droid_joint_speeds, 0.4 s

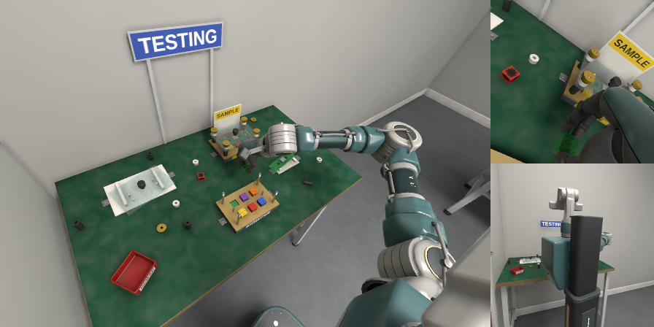R joints 99 66 -96 117 61 -75 72, 533 -241 881, -2 4 -100, 96 -27 -3, 19, tips 15 28 124, 24 62 125, 6 62 125, -10 42 56, -22 42 51. Torso joints 558. Base. Camera 245 173 1460, 39 -54 -75, -73 -68 12

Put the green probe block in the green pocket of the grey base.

[-0.08, -0.31, -0.08, 0.36, -0.19, -0.16, 0.57, 0.95, 0.000, 0.000, 0.000, 0.000, 0.000, 0.000, 0.000, 0.000, 0.000, 0.000, 0.000, 0.000, 0.000, 0.000, 0.000, -0.005, 0.000, 0.000, 0.000]
